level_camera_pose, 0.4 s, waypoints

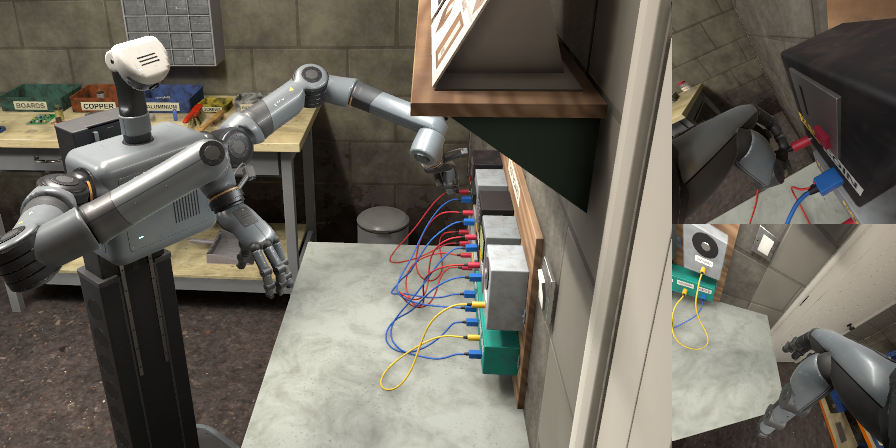R -156 661 1124, 0 100 0, 73 0 -68, 96, tips 17 -13 122, 29 106 123, 6 107 125, -18 107 121. L 305 811 1789, 29 96 -3, -18 3 -98, 0, tips 18 -42 107, 24 -53 108, 6 -43 71, -13 -41 63. Base. Camera 1002, -1 45 89, 100 3 0
R461665531500600500573500432096t500500500i500500500m500500500r500500500 L576703697529596497482503402000t500500500i500500500m500500500r500500500 B500500500

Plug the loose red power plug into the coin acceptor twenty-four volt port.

L577703697529596497482503402000t501492495i500509495m500500495r500500496
